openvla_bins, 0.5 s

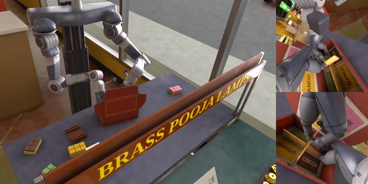R -192 126 1352, -1 82 58, 43 53 -74, 0, tips 16 41 124, 24 54 125, 7 54 125, -10 43 56, -22 41 51. L -128 73 1345, -7 88 48, 89 -16 42, 0, tips 15 -40 124, 24 -52 125, 6 -54 125, -10 -43 56, -22 -42 51. Base. Camera 963, 7 -80 -60

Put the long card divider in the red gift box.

128 128 128 128 128 128 0 128 128 128 128 128 128 128 128 128 128 128 128 128 128 128 127 141 138 128 126 128 0 128 128 128 128 128 128 128 128 128 128 128 128 128 128 128 128 128 128
